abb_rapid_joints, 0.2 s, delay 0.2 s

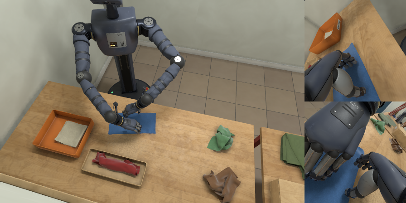R joints 73 2 -81 36 106 -60 -63, 645 44 39, 0 1 -100, 9 100 1, 70, tips 15 4 125, 21 89 126, 4 90 125, -13 90 122, -28 92 108. L joints 77 31 -96 80 114 -52 -59, 533 55 39, 0 -1 -100, 9 100 -1, 70, tips 15 -4 124, 21 -89 126, 4 -89 125, -12 -90 122, -27 -92 108. Torso joints 682. Base. Camera 1196 131 1219, -53 5 -85, 11 99 -1
T_ROB_R: MoveAbsJ [72.8,1.9,-80.8,35.7,106.2,-60.2,-62.7], vmax, fine, tool0;
T_ROB_R: g_MoveTo 69.9;
T_ROB_R: Set_thumb [15.0,4.4,124.7];
T_ROB_R: Set_index [21.2,89.0,125.6];
T_ROB_R: Set_middle [4.2,89.5,125.4];
T_ROB_R: Set_ring [-12.6,90.2,121.9];
T_ROB_R: Set_little [-27.9,91.9,108.2];
T_ROB_L: MoveAbsJ [77.0,31.2,-96.3,80.5,113.7,-51.8,-59.3], vmax, fine, tool0;
T_ROB_L: g_MoveTo 69.9;
T_ROB_L: Set_thumb [14.9,-4.1,124.1];
T_ROB_L: Set_index [20.8,-89.0,125.6];
T_ROB_L: Set_middle [3.8,-89.1,125.1];
T_ROB_L: Set_ring [-12.3,-89.7,121.8];
T_ROB_L: Set_little [-27.3,-91.7,108.3];
Set_torso [682.2];
Set_base [0.0,0.0,0.0];

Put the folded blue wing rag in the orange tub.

T_ROB_R: MoveAbsJ [71.8,0.2,-82.7,31.9,108.7,-58.8,-66.1], vmax, fine, tool0;
T_ROB_R: Set_thumb [15.0,4.1,124.6];
T_ROB_R: Set_index [21.1,89.2,125.6];
T_ROB_R: Set_ring [-12.6,90.0,121.9];
T_ROB_R: Set_little [-27.8,92.4,107.8];
T_ROB_L: MoveAbsJ [75.5,30.3,-97.5,78.7,114.0,-50.1,-61.3], vmax, fine, tool0;
T_ROB_L: g_MoveTo 70.2;
T_ROB_L: Set_thumb [15.0,-4.0,124.1];
T_ROB_L: Set_index [21.0,-89.4,125.7];
T_ROB_L: Set_ring [-12.3,-89.9,121.8];
T_ROB_L: Set_little [-27.7,-91.6,108.5];
Set_torso [683.4];
